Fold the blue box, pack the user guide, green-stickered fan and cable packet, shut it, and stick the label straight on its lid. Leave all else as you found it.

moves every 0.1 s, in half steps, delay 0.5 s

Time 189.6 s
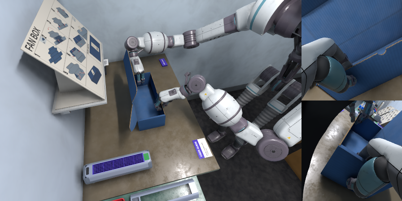C552 R477698449503599489523488403003t522550650i530573653m505574653e569659514 L512688386477597503595522522000t521445651i528428654m505428654e635681322

hold
Rt500500499i500501500m500501500 Lt500500499i500499500m501499500
Rt500498500i500502500m500502500 Lt500502500i500498500m500498500
Rt500491501i500507500m500507500 Lt500508501i500494500m500493500
Rt500484502i500511501m500509500 Lt501518501i501490500m500491500
Rm500508501 Lt501519501i501488500m500489500
Rt500491502i500505501m501504501 L500502500
Ri499500500 Lt500507501i501496500m500497500
Li501500500
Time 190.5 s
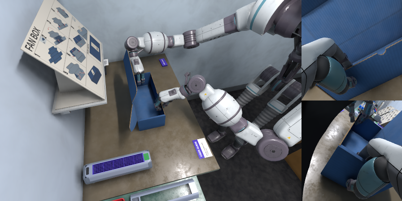C552 R477698449503599489523488404009t521547650i530576653m505576654e569659514 L512689386477597503595522522002t521448651i528426654m505426654e635681323

Li501502500
R500500500i500499500 L498500499i500502500
hold
hold
R499500502 L498500499
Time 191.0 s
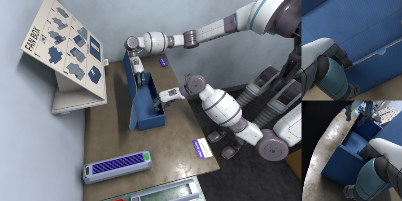C552 R477698449503599489523488403034t521532653i530587655m506585654e569659514 L512689386477597503595522522033t521467653i529413654m505414654e635681323

L498498499
hold
R500496500 L500496500
R503464500 L503466500
R504422501 L506426502t500501500i500499500
R506394502 L513398500501500498500e463470492
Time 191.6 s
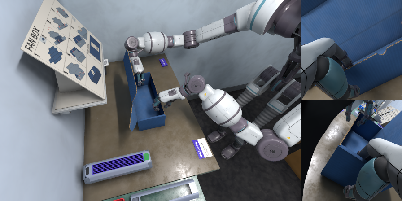C552 R477698449503599489523488403034t521531653i530585654m506586654e569659514 L511689386477597503595522522034t521469653i530415654m505414654e635680322

R507394500 L522402491501500496500
R510404503498508499500 L537436465499500492500
R512414507500518497500 L554480443499500484500
R516438515500530497500 L564512423499500482500m500499500e540504445
R518456519500542500500 L568520421499502482500e549502439
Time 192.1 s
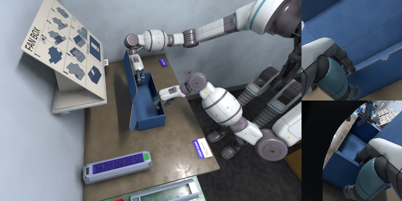C552 R477693449503599489523488403034t521531653i530585654m506586654e568657516 L511684386476597503595522522034t521469653i530415654m505414654e633679323

R521478521500548500500 L568526421500500480500e554504440
R522484524501550498500 L567526423500500480500e554502446
R522492524500550497500 L567528420500500480500e557500448
R520492523500550500500 L565526419500500480500e559498447
R521490521500548500500 L567526420500500480500
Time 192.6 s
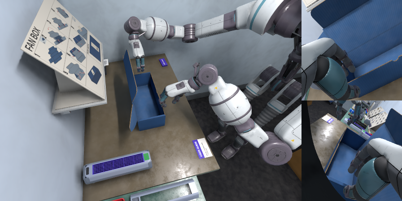C552 R480667451502599489512489401034t521531653i530585654m506586654e568651522 L522669376484599503596515522036t521470653i530414654m505414654e633675315

R521492521500548500500 L567528420500500480500
R520490520501550498500e550526508 L568526421500500480500
R519492522501550498500 L567528420500500480500
R520492520503550500500 L567528420500500480500
R521492521503548500500 L564526423499500482500
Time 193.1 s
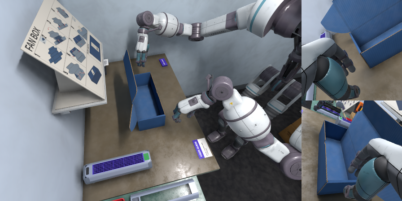C552 R484663456498599489473489404034t521531653i530585654m506586654e583655532 L538674359498600504598501522036t521470653i530414654m505413654e648676301

R521490521503548500500 L546516447500500487500
R519492522501548498500 L520506477
R512496514500534500500
R505500506
R499500502503502500500 L497502500
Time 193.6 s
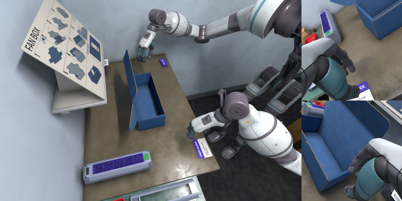C552 R490660463494600492431490428034t521531653i530585654m506586654e595661534 L558681337515599504596484522036t521470653i530414654m505413654e664674289

hold
hold
hold
hold
R503500502
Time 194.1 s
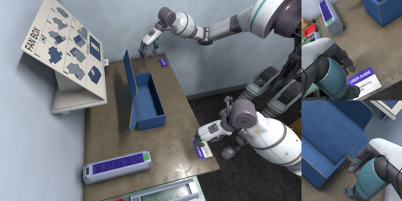C552 R493658467492600494412491454034t521531653i530585654m506586654e602665534 L564683330521598505595479522036t521470653i530414654m505413654e670673286

hold
hold
hold
L490524497500502500500
L476548494
R500500500 L472564494500502500500e506508505
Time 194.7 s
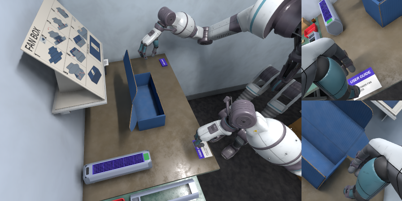C552 R493658467493600496412492454034t521531653i530585654m506586654e601665534 L564683330521598504595479522036t521470653i530414654m505413654e670673286

L475558493500502500500
L484550495
L493540500
L498536499
L500532500
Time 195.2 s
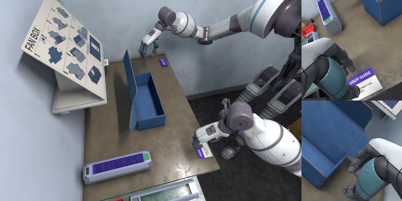C552 R494658467493600496412492453034t521531653i530585654m506586654e602665534 L563686330521598504595479521036t521470653i530414654m505413654e670674287

L500522500
L500510500
hold
hold
hold
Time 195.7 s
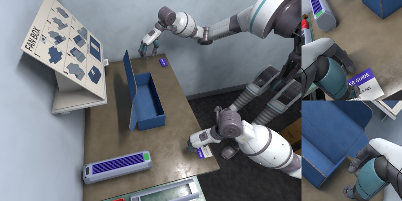C552 R494658467493600496412492453034t521531653i530585654m506586654e601665534 L558699329522598504596478520036t521470653i530414654m505413654e672676288

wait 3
L500502500
L502504501
L504506501
L513504503
L522504504
L530504508
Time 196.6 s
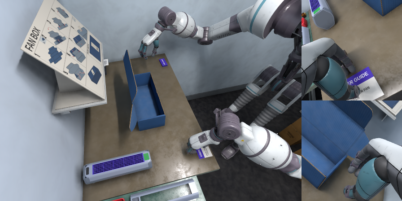C552 R494658467493600496412492453034t521531653i530585654m506586654e601665534 L558703329521598504596478520036t521470653i530414654m505413654e673677289

L535504510
L538504509
L534502508m501501500
L522500504
L509500502
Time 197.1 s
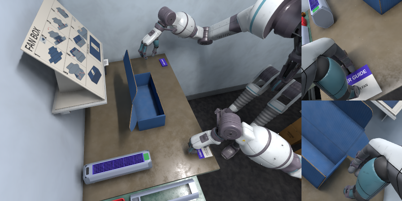C552 R494658467493600496412492453034t521531653i530585654m506586654e601665534 L561704329521598504596478520036t521470653i530414654m505413654e676677288

hold
hold
Le503510512
Le507530540
Le508548565
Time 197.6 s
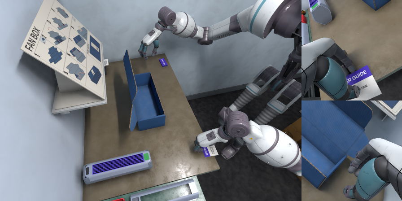C552 R494658467493600496412492453034t521531653i530585654m506586654e601665534 L568704331521598504596479520036t521470653i530414654m506413654e682678288

Le507554576
Le503552578
Le502548580
L500502500e499544583
Le496544593
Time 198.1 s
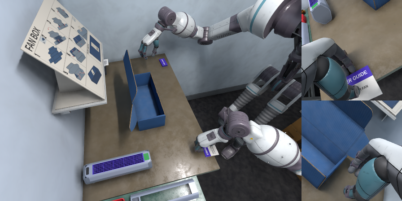C552 R494658467493600496412492453034t521531653i530585654m506586654e602665534 L568704331521598504596479520035t521470653i530414654m506414654e683680291

Le494542599
Le492534589
L502502501e490530591
R500500500 Le487524589
Le491514561
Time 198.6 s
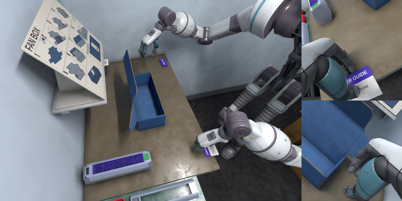C552 R494658467493600496412492453034t521531653i530585654m506586654e601665534 L568704331521598505596479519035t521470653i530414654m506414654e683692310

L500502500
hold
Li500500501
hold
hold
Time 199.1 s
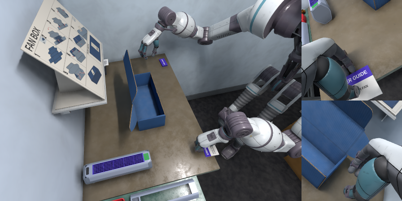C552 R494658467493600496412492453034t521531653i530585654m506586654e602665534 L569704331521598505596479519036t521470653i530414654m506414654e681700334

L500474497500502503500i500499500e498492460
L504450495501508508500e505480418
L520450490501518521500e552478406
L541472489506528532500e604486437
L556490490508534539500
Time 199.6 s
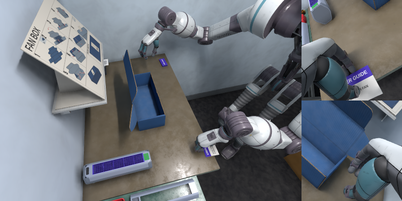C552 R494658467493600496412492453034t521531653i530585654m506586654e602665534 L569704331521598504596479519035t521470653i530415655m506414654e680701337

L557492491508536542500
L556496490508536542500
L555498487508536542500
L554500486508536542500
L555498487508536542500
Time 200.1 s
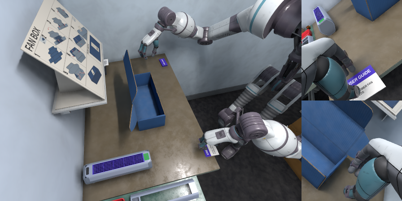C552 R494658467493600496412492453034t521531653i530585654m506586654e602665534 L573696330505600504600494505036t521470653i530414655m506414654e690698322

L554498486508534542500
L549498485507532540500e599442470
L531500489505520526500e559464482
hold
hold
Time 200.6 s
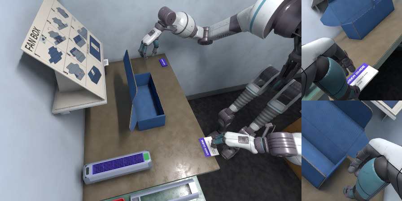C552 R494658467493600495412491453034t521531653i530585654m506586654e602665534 L585695328473595513592530474036t521470653i530413655m506414654e726691316

hold
hold
L503518500508500516500
L504534501516498532500e533518571
L506548502521496541500e529534610
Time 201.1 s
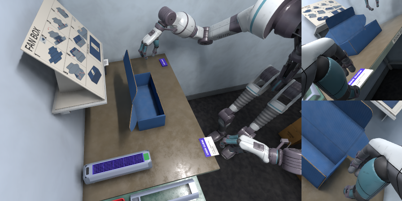C552 R494658467493600496412492453034t521531653i530585654m506586654e602665534 L593694326455587522577550460036t521470653i530413655m506414654e746681310

L502546504521494541500
L495548504519494540500
L487548507518494539500
L475540513514496528500
L465528519509498517500
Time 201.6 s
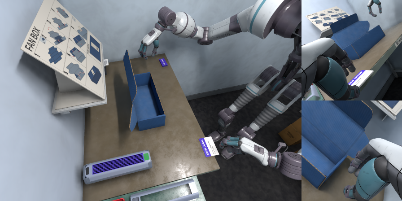C552 R494658467493600496412492453034t521531653i530585654m506586654e601665534 L593698326444578528570563465036t521470653i530413655m506414654e749682316

L463516519504500508500
L468508516
L469500514
L473500512t500498500i500503500m499501500
L481500508t500494500i500506500m499504500
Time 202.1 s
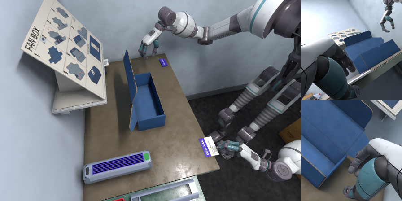C552 R494658467493600496412492453034t521531653i530585654m506586654e602665534 L588707328422552535547585478036t521470653i530413655m506414654e743694347

Li500506500
Lt500495500i500506500m500505500
Lt500495500i500506500m500505500
Lt500496500i500506500m500505500
Lt500495500i500506500m500505500
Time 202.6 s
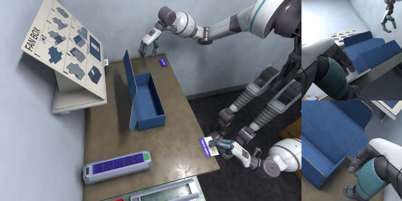C552 R494658467493600496412492453034t521531653i530585654m506586654e601665534 L580708332421550536545587479034t521469653i530415655m506415654e735698350

Lt500495500i500506500m500505500
Lt500495500i500507500m500505500
Lt500495500i500507500m500505500
Lt500500499i500502499m500505500
Lt500500499m500505500
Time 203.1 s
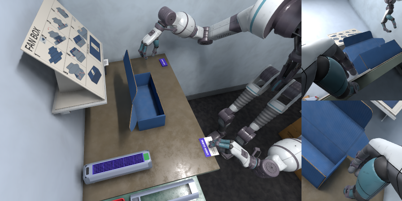C552 R494658467493600496412492453034t521531653i530585654m506586654e602665534 L580708332421550536545587479017t521461653i530424655m505422654e734698350

Lm500502500
Lt501484496i500512497m501503499
Lt503470490i499520493m501507496
Lt505461484i499527489m501511494
Lt504465484i498527487m501512493
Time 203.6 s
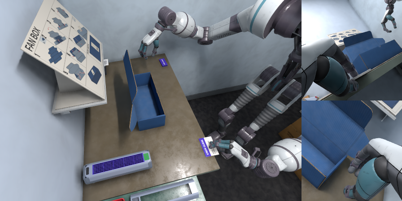C552 R494658467493600496412492453034t521531653i530585654m506586654e602665534 L580708332421550536545587479008t521458654i530430656m505429655e734698350

Lt504467485i499528487
hold
hold
hold
hold
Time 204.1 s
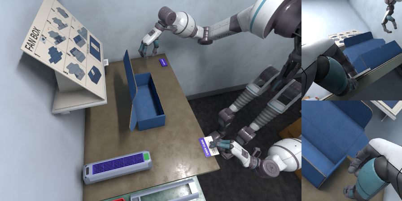C552 R494658467493600496412492453034t521531653i530585654m506586654e602665534 L580708332421549536544587480002t522453652i529430655m506430654e734698350

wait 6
L500482503
L500456503
L500440503e519488459
L494436501496502495500e513488447
L470430502493506490500t504471487m500512494
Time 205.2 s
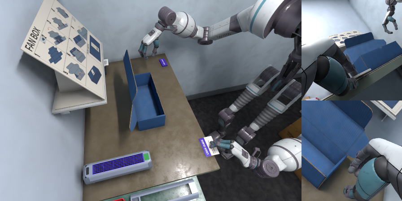C552 R494658467493600496412492453034t521531653i530585654m506586654e602665534 L580707332420548536544588480002t522453652i531431655m507430654e734698351

L442424506489510484500
L420424506486512482500
L410428506486514479500e399478362
L405430508484516478500e367494407
L404430510486516476500e343504448
